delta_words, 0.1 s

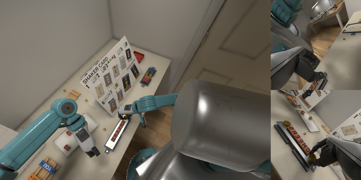R -27 684 253, 0 100 0, -97 0 24, 0, tips 2 37 124, 29 60 126, 7 44 70. L -167 585 79, 0 100 -6, -69 5 72, 34, tips 15 -22 124, 24 -71 125, 6 -71 125. Base. Camera 1528, 4 84 54, 100 -4 0

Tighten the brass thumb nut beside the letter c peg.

R right 1 near 1 tipaway 0t509503500i496493498m500500500 L right 0 open 1t500500500i500500500m500499500 B500500500
